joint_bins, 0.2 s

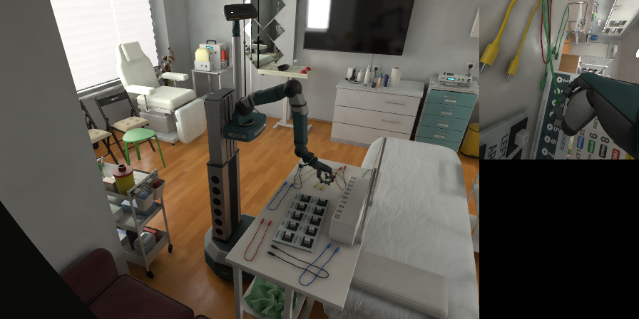R joints 10 57 116 -52 -62, 614 -120 938, 44 -62 -66, 82 57 0, 1, tips 18 36 106, 18 59 107, 7 45 64. Torso joints 798. Base. Camera 770 -1611 1915, -37 79 -49, 91 41 -3

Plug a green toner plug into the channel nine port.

141 113 151 120 128 0 129 130 126 129 126 127 128 128 128 128 128 128 128
